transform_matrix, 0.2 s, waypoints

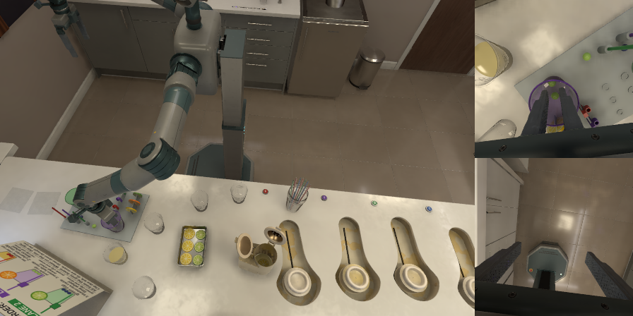R 621 2 396, 0 0 -100, 0 -100 0, 128. L 329 729 66, 0 0 -100, 86 -51 0, 22. Base. Camera -222 1100 1202, 4 -55 -83, -100 -9 1
right matrix: 1.000 0.000 -0.002 0.621 0.000 -1.000 -0.002 0.002 -0.002 0.002 -1.000 0.396; gripper: 0.128
left matrix: 0.506 0.862 0.001 0.329 0.862 -0.506 -0.002 0.729 -0.001 0.002 -1.000 0.066; gripper: 0.022
base: 0.000 0.000 0.000

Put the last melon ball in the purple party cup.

right matrix: 1.000 0.000 -0.001 0.620 0.000 -1.000 -0.001 0.001 -0.001 0.001 -1.000 0.397
left matrix: 0.507 0.862 0.001 0.329 0.862 -0.507 0.012 0.730 0.011 -0.005 -1.000 0.092
base: 0.000 0.000 0.001
